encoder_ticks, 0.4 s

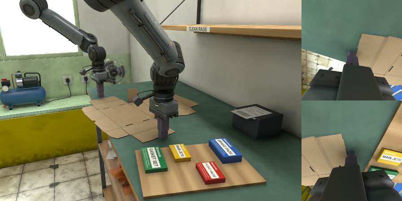R joints -9 34 -32 82 -36 -49 69, 251 -282 20, 0 0 -100, -1 -100 0, 0. L joints -6 33 -36 82 -36 -50 71, 257 264 20, 0 0 -100, -1 -100 0, 0. Torso joints 703. Base. Camera -169 -836 378, 53 79 -32, 83 -56 -1
1946,2429,1684,2980,1641,1488,2834,0,1975,2427,1639,2978,1642,1484,2860,0,703,0,0,2048

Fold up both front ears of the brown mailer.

1954,2418,1671,2961,1661,1490,2821,0,1983,2413,1625,2956,1665,1487,2846,0,703,0,0,2048
